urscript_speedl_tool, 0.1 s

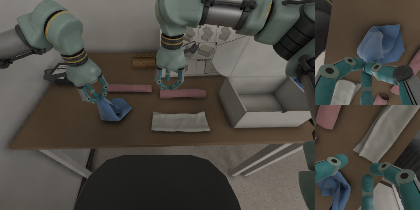R 39 336 372, 0 100 0, 0 0 -100, 28, tips 0 -41 147, 10 6 147, -11 6 147. L -219 361 341, 0 100 5, -77 -3 64, 5, tips 0 4 144, 11 -7 147, -11 -8 148. Base. Head 0 50. Camera 534, 0 77 64, 100 0 0

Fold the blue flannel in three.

speedl(in_tool([0.000, 0.000, 0.000, 0.00, 0.00, 0.00]), a=5) # right
rq_move(207) # right
set_thumb([0.000, 0.000, 0.000]) # right
set_index([0.000, 0.000, 0.000]) # right
set_middle([0.000, 0.000, 0.000]) # right
speedl(in_tool([0.055, -0.022, 0.047, 0.12, 0.13, 0.01]), a=5) # left
rq_move(255) # left
set_thumb([0.000, 0.000, 0.000]) # left
set_index([0.000, 0.000, 0.000]) # left
set_middle([0.000, 0.000, 0.000]) # left
set_base([0.000, 0.000, 0.00])
set_head([0.00, 0.00])
